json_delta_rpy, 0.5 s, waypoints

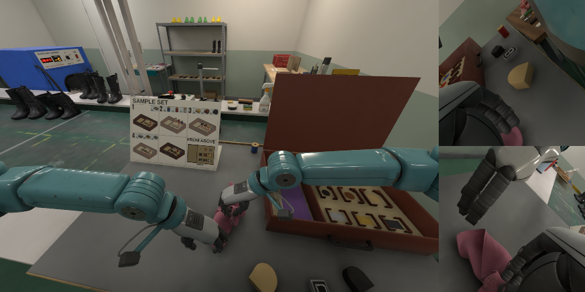R 400 -43 45, 0 0 -100, 14 99 0, 1, tips 15 41 123, 21 58 124, 4 57 125. L 305 39 56, 0 0 -100, 2 100 0, 41, tips 15 -19 124, 21 -75 126, 4 -75 125. Base. Head 0 37. Camera 161 0 489, 80 0 -60, 0 -100 0

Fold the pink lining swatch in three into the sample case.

{"right": {"position": {"x": -0.2, "y": 0.0, "z": 0.0}, "rotation": {"roll": -0.4, "pitch": 0.3, "yaw": -0.2}, "grip": 0.00, "thumb": {"thumb_x": 1.0, "thumb_y": 7.9, "thumb_z": -3.1}, "index": {"index_x": -0.3, "index_y": -7.0, "index_z": -2.6}, "middle": {"middle_x": 0.1, "middle_y": -3.6, "middle_z": -1.7}}, "left": {"position": {"x": 3.2, "y": -4.6, "z": -0.9}, "rotation": {"roll": 0.4, "pitch": -0.1, "yaw": 4.5}, "grip": 0.40, "thumb": {"thumb_x": 0.0, "thumb_y": -2.0, "thumb_z": 0.0}, "index": {"index_x": 0.0, "index_y": 2.0, "index_z": 0.0}, "middle": {"middle_x": 0.0, "middle_y": 2.0, "middle_z": 0.0}}, "base": {"forward": 0.1, "left": -0.1, "turn_left": 0.0}, "head": {"pan": 0.1, "tilt": 0.0}}
